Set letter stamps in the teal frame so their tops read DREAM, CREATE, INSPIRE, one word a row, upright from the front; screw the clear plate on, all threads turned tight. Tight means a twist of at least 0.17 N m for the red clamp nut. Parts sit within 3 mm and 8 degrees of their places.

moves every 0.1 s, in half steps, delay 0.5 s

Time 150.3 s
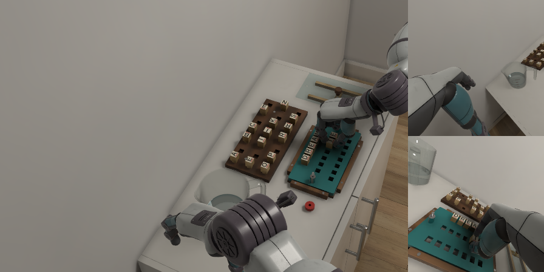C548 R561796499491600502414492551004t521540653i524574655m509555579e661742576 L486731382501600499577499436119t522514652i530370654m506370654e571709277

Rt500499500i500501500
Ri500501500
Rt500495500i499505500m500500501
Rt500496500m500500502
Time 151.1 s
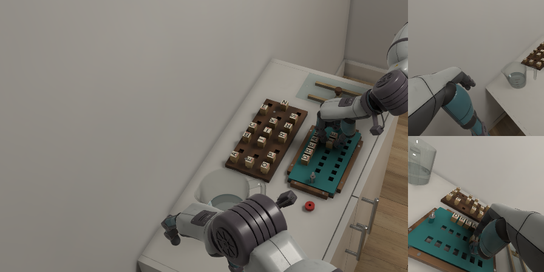C548 R561796499491600502414492551008t521538653i524576655m509555579e661742576 L486731382501600499577499436119t522514652i530370654m506370654e571709277

R499494502m500499504
R499484502i499505500
R489472498m500501502
R473462495
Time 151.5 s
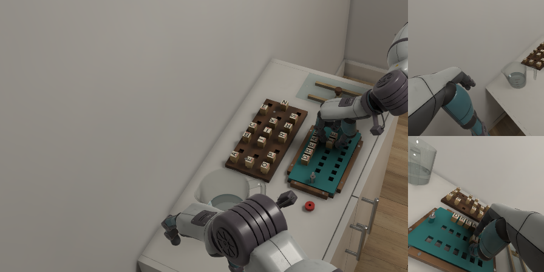C548 R561796499491600502414492551011t521535653i523578655m509554586e661742576 L486731382501600499577499436119t522514652i530370654m506370654e571709277

R443464494i500499500e454474487
R415482491501498498500m499501501e433482476
R396496486501496498500i500498500e421494469
R392500486e419498463
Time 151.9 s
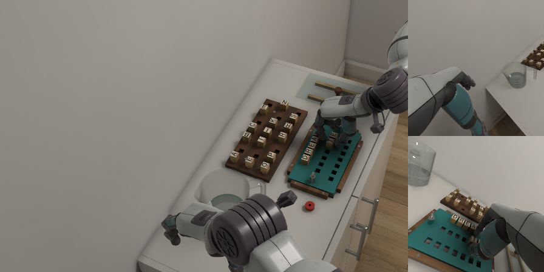C548 R561793499491600502414492551011t521535653i523581655m509553591e662741576 L486731382501600499577499436119t522514652i530370654m506370654e571709277

R392500486500498500500e424500463
R391498488502496501500e426500460
R391500488e430502460
R392502486501498503500e431502456
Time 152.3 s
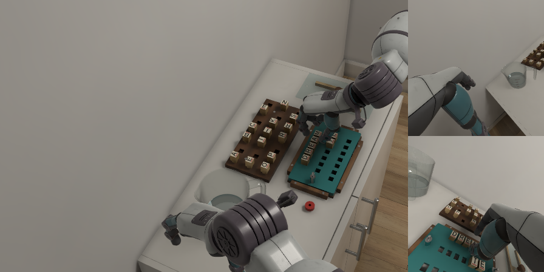C548 R547788498492600502414492550012t521535653i523582655m509554592e652737573 L486731382501600499577499436119t522514652i530370654m506370654e571709277

R396504486501498503500e433502453
R402502488501498503500e439502454
R419512491501498503500e453510462
R448530494e471518475
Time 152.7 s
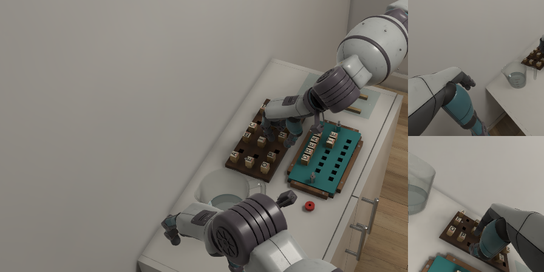C548 R524788495494600502413493548012t521536653i523581655m508554593e635737565 L486731382501600499577499436119t522514652i530370654m506370654e571709277

R473538498501498503500
R490532501
R497520501
R500512500
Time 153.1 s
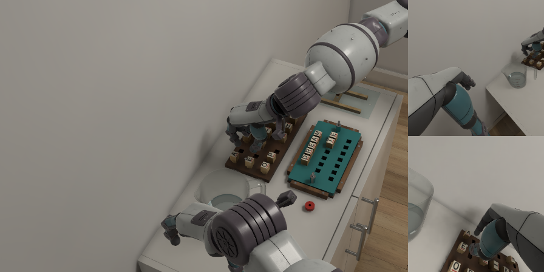C548 R502788492494600502412493547012t521536653i523581655m508554593e620736555 L486731382501600499577499436119t522514652i530370654m506370654e571709277

hold
hold
hold
R502502501t500502500i500499500
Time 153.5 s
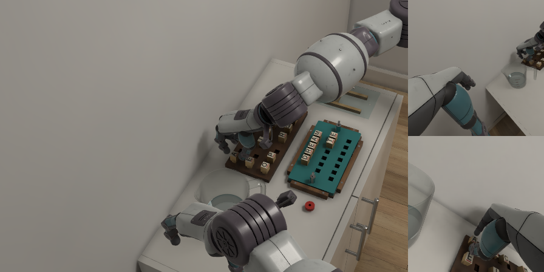C548 R497795492493600503412493546012t521536653i523581655m508554593e616740551 L486731382501600499577499436119t522514652i530370654m506370654e571709277

Rt500506500i501495500
Ri501492500
R500496500t500505500i500495500
R500488500t500501500i499500500
R500474500t500505499i500497499m500500499
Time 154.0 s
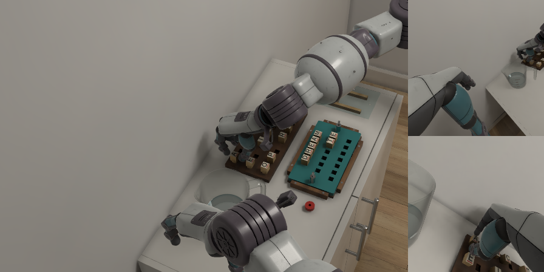C548 R497796492493600503412492546011t521536653i523581655m508554593e616741551 L486731382501600499577499436119t522514652i530370654m506370654e571709277

R507452500t501508498i501493498m500500496e504472505
R519438500t501510497i502491497e508462507
R552446503500502500500t501509497m501500496e529468525
R587468503t501510497i501490497m501500496e549480539
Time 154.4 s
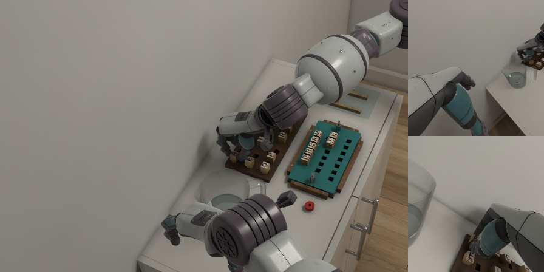C548 R497795492493600503412492546005t521540654i524576655m508554593e616741551 L486731382501600499577499436119t522514652i530370654m506370654e571709277

R605488505m500500496e561492546
R609494505499502497500m500500496e564496545
R612500504e565500544
R612502504499502497500m500500496e565500539
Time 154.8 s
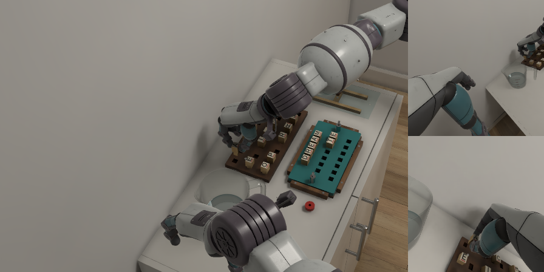C548 R500785492492600503412492546003t521542653i524575655m508555589e617736552 L486731382501600499577499436119t522514652i530370654m506370654e571709277

R612502504e570500540
R611500506499502497500m500500497e566498533
R605502505m500501497e562498528
R594508503e561502527
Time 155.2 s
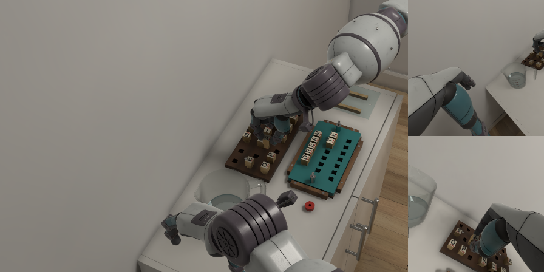C548 R522782493492600503412492548003t521542653i524575655m509555584e629734561 L486731382501600499577499436119t522514652i530370654m506370654e571709277

R569522502e542510516
R543534502499502497500e524518507
R519536500e510518503
R505528499
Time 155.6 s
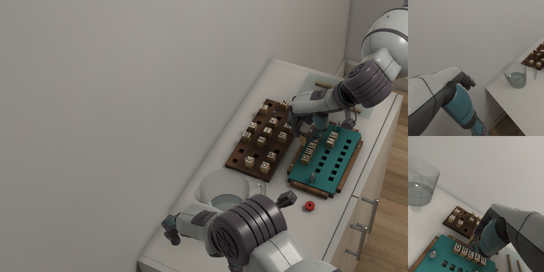C548 R546782494492600503413492549003t521542653i524575655m509555580e644734570 L486731382501600500577499436119t522514652i530370654m506370654e571709277

R500518500
R500508500
hold
hold
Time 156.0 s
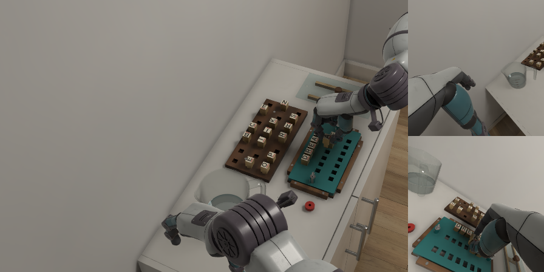C548 R559787494493600502413492549003t521542653i524575655m509556578e654736574 L486731382501600499577499436119t522514652i530370654m506370654e571709277

R500502500
R500506500500502500500
R500510500
R500508500
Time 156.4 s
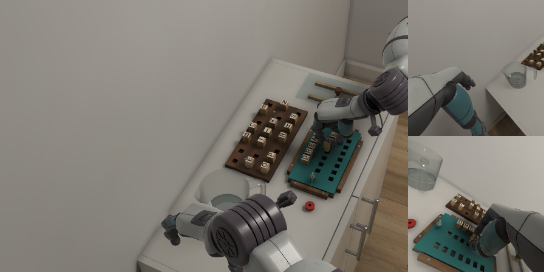C548 R559790494493600502413493549003t521542653i524575655m509556578e654738574 L486731382501600499577499436119t522514652i530370654m506370654e571709277

R500508500
R500508500
R500508500
R500510500
R500510500
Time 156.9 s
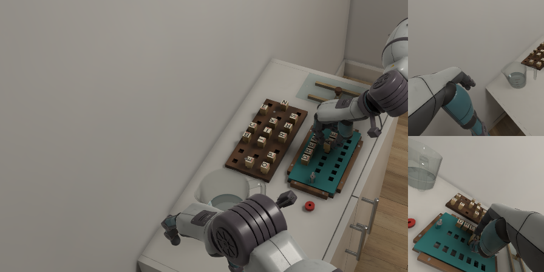C548 R559792494493600502414493550003t521542653i524575655m509556578e654739574 L486731382501600499577499436119t522514652i530370654m506370654e571709277

R500510500
R500510500
R500512500
R500508500
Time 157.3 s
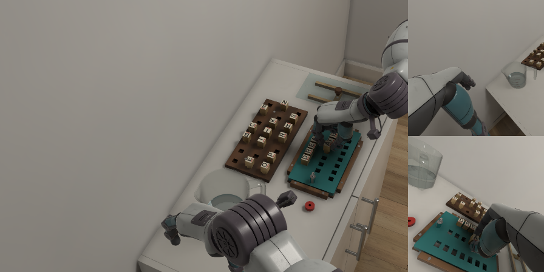C548 R559793494493600502414493550003t521542653i524575655m509556578e654740574 L486731382501600499577499436119t522514652i530370654m506370654e571709277

R500504500
hold
hold
Rt501505499i501495499
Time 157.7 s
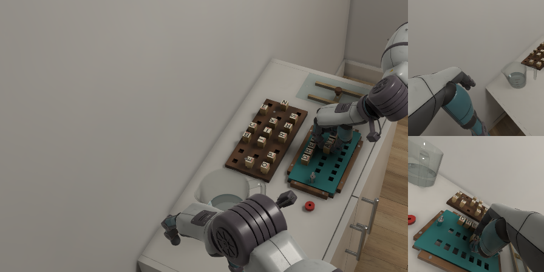C548 R559796494493600502414493550003t521542653i524575655m509556578e654742574 L486731382501600499577499436119t522514652i530370654m506370654e571709277

Rt500499500i500499500
Ri500501500
hold
Rt500499500i500501500
Ri500501500
Rt500497500i499504500
Rt500496500
Ri499504500
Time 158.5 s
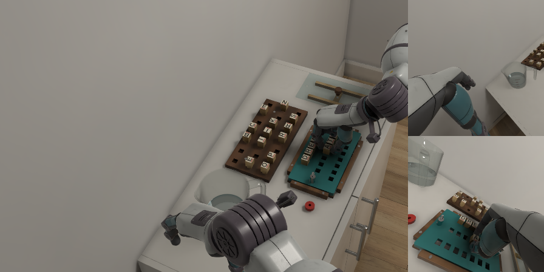C548 R559796494493600502414493550005t521540653i524576655m509556578e654743574 L486731382501600499577499436119t522514652i530370654m506370654e571709277

Rt500499500i499504500
R499496502
R499486502i499504500e502486504
R491470499i499504500e492476498
